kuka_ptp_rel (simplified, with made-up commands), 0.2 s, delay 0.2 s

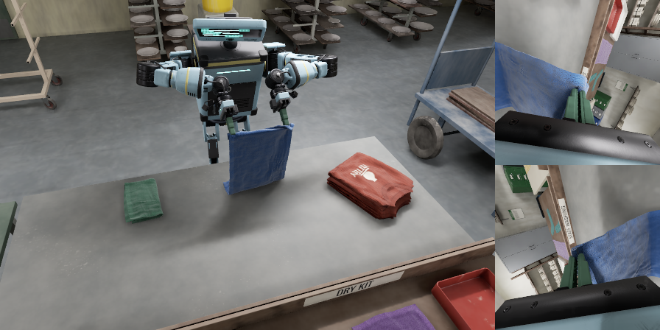R joints 133 33 -105 112 57 -70 -5, 578 -113 1178, 79 5 -61, -61 -4 -79, 4. L joints 124 35 -93 115 53 -83 -5, 565 128 1177, 79 3 -61, 61 3 79, 2. Torso joints 475. Base. Camera 1690 -373 2004, -72 21 -66, 26 96 3

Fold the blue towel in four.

R: PTP_REL {A1 -1.67, A2 -0.83, A3 -0.66, A4 -2.76, A5 -0.15, A6 1.88, A7 -1.42}
R: GRIP(3.9)
L: PTP_REL {A1 -1.47, A2 -0.50, A3 -0.75, A4 -2.45, A5 -0.56, A6 2.06, A7 -1.19}
L: GRIP(0.0)
